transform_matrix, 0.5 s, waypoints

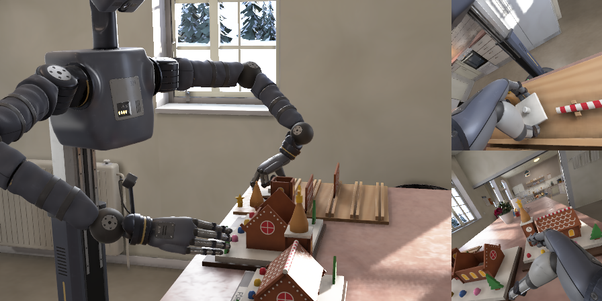R 533 -234 1024, 13 89 -44, 98 -4 20, 96, tips 15 -12 123, 21 106 124, 4 106 125, -13 107 122, -28 104 102. L 375 379 936, 0 0 -100, 81 59 0, 58, tips 15 -8 124, 24 -81 125, 7 -82 125, -10 -40 63, -21 -39 57. Base. Camera 1211 -1238 1480, -51 83 -22, 85 52 -2
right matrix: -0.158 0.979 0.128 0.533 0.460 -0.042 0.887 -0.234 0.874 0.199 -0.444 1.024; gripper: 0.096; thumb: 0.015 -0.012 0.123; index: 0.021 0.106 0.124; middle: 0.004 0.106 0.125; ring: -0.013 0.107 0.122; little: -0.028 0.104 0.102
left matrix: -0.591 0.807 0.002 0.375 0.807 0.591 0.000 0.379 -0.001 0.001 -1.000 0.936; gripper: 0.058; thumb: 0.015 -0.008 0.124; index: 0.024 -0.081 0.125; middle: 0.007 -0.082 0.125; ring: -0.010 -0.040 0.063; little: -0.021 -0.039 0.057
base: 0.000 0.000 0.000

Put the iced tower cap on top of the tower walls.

right matrix: -0.158 0.979 0.129 0.533 0.460 -0.042 0.887 -0.234 0.873 0.200 -0.444 1.024
left matrix: -0.600 0.800 0.002 0.391 0.800 0.600 0.001 0.353 0.000 0.003 -1.000 1.026; gripper: 0.043; thumb: 0.016 -0.023 0.123; index: 0.023 -0.073 0.125; middle: 0.007 -0.073 0.124; ring: -0.010 -0.040 0.058; little: -0.021 -0.040 0.054
base: 0.000 0.000 0.001
